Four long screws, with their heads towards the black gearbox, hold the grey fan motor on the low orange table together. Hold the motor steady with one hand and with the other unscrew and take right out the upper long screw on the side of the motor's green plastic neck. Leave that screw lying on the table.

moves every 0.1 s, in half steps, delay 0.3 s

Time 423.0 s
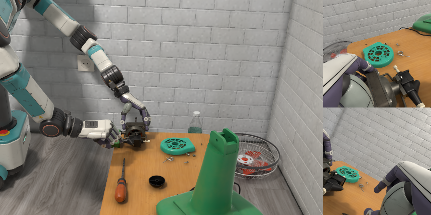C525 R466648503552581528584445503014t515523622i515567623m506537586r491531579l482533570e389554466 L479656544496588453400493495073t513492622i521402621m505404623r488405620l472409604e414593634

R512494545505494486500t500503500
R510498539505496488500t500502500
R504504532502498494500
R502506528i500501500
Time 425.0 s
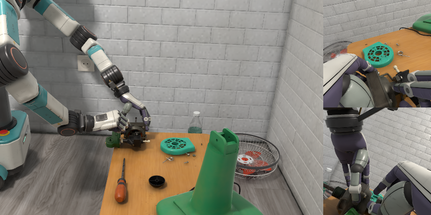C525 R471653536562569536573432503002t515534622i515565623m506536587r491531578l482532570e394576475 L479656544496588453400493495073t513492622i521402621m505404623r488405620l472409604e414593634

Rm500500501r500500501
Rr500501501
Rl500500501
R500500502t500497500i500502500
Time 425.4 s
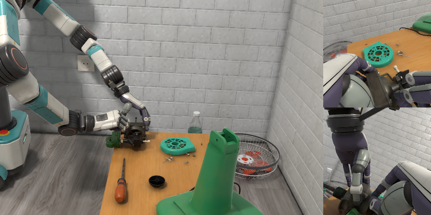C525 R471653536562569536573432503000t516542620i517554621m506536585r491531577l482532568e394576475 L479656544496588453400493495073t513492622i521402621m505404623r488405620l472409604e414593634

R500502504t500495500i499504501
R500504506 Li500527503m500519500r500506501
R500504506
R500502504
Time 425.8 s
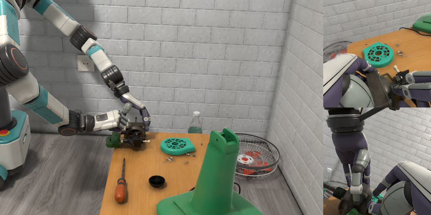C525 R471653536562569536573432503000t515534622i516562622m506536587r491532578l482532570e394576475 L479656544496588453400493495073t513492622i521402621m505404623r488405620l472409604e414593634

R500500502
hold
hold
R500500504t500503500i500498500
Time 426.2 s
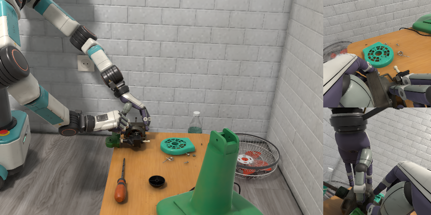C525 R471654537562569536573432503005t515530622i515565623m506536587r491532578l482532570e394577475 L479656544496588453400493495074t513492623i522402621m505405624r488405620l472409604e414593634

R500500506t500501500i500499500
R500498506t501512496i502488497m500499499r500499498l501500499
R500498504t500501500i500499500m500500501r500500499l501500500
Rt500501500i500499500m500500501
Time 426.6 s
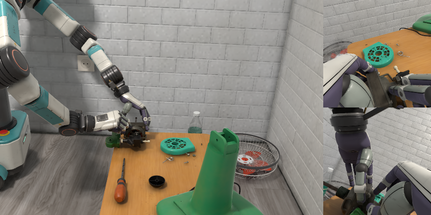C525 R471654537562569536573432503005t515530622i515565623m506536587r491532578l482532570e394577476 L479656544496588453400493495074t513492623i522402621m505405624r488405620l472409604e414593634

Rt501512495i502487496m500500498r500499497l501500499
Rt503522490i504476491m500498496r500499496l501499496
Rt502514495i503485495m500498496r500499496l502499496
Rt501504501i501496499m500498496r500499496l502499496 Lt504454486m500519499r500505500
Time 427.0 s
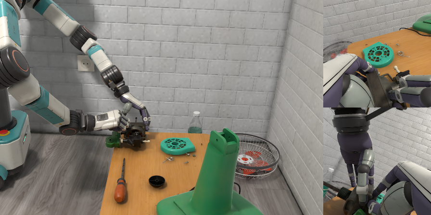C525 R471654538563569536573432503000t515535621i516560622m506536587r491532578l482532570e394578476 L479656544496588453400493495074t513492623i522402621m505405624r488405620l472409604e414593634

Rt500495503i498505501m500498496r500499496l502500496
Rt500495503r500499496l500500498
Rr500500498l500500501
Rt500496501i499504501m501500500r500500501l499501504 Lt505454486i498527503r500506501
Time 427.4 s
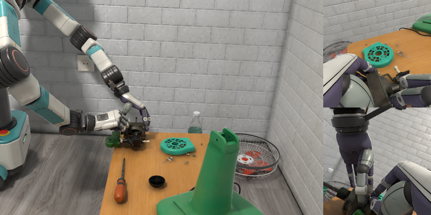C525 R472654538563569536573432503000t515543619i519551620m506535584r492530574l483531565e394577476 L479656544496588453400493496074t513492622i522402621m505405624r488405620l472409604e414593634

Rt500496501i499504501m500501503r500502506l499502507
Rt501496501r500501504
R500498500500500498500m500502504r500501503l500500504
Ri500502500l500500502
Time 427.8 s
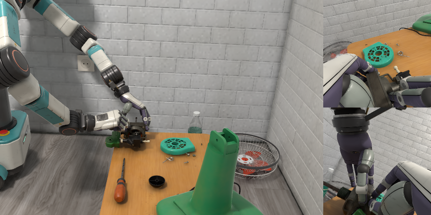C525 R471654538562569536573432503000t514538621i517557621m506534582r492530572l483531564e394578476 L479656544496588453400493495074t513492623i522402621m504405624r488405619l472409604e414593634

Rm500501502
hold
hold
R500500498i500499500
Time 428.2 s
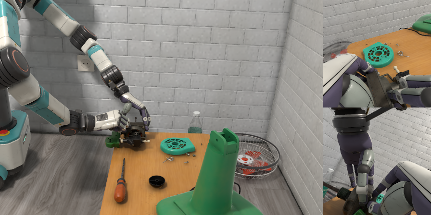C525 R471654538563569537573431503000t515535622i516560622m507536586r492531578l482532570e394578476 L479656544496588453400493495074t513492623i521403621m504405624r488406620l472409604e414593634

R500500494i500498500
R500500492t500501500
R501500490i500501500 Lm501517499r499504500
R500500492
